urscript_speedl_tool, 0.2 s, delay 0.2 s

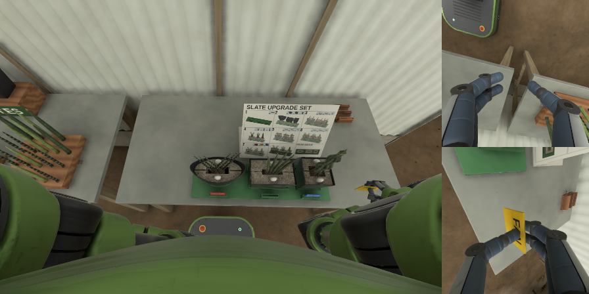R 629 805 186, 9 83 55, 7 -56 83, 0, tips 0 -1 138, 12 13 147, -12 13 147. L -501 725 64, -1 99 15, -99 2 -15, 40, tips 0 29 146, 12 -28 146, -12 -28 147. Base. Camera 941, 0 90 43, 100 0 0

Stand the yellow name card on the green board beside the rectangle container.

speedl(in_tool([0.000, 0.000, 0.000, 0.00, 0.00, 0.00]), a=5) # right
rq_move(254) # right
set_thumb([0.000, 0.000, 0.000]) # right
set_index([0.000, 0.000, 0.000]) # right
set_middle([0.000, 0.000, 0.000]) # right
speedl(in_tool([0.000, 0.000, 0.000, 0.00, 0.00, 0.00]), a=5) # left
rq_move(174) # left
set_thumb([0.000, 0.000, 0.000]) # left
set_index([0.000, 0.000, 0.000]) # left
set_middle([0.000, 0.000, 0.000]) # left
set_base([-0.140, 0.271, 0.00])
